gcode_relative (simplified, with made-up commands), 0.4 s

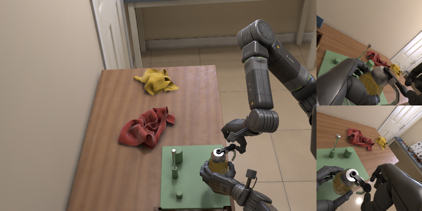R 379 -147 166, 0 0 -100, 36 -93 0, 18, tips 17 24 106, 17 70 108, 7 44 74, -10 40 66, -21 39 59. L 437 -126 106, -21 -95 -25, -98 21 0, 65, tips 16 -8 125, 20 -85 125, 5 -91 125, -13 -88 122, -27 -84 109. Camera 711 711 1164, -7 -75 -66, -98 16 -8

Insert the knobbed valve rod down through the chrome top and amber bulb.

T1 G91 G1 X1.0 Y-0.1 Z10.2 A0.0 B0.0 C0.0 S19.0
T2 G91 G1 X0.0 Y0.0 Z0.0 A0.0 B0.0 C0.0 S50.4
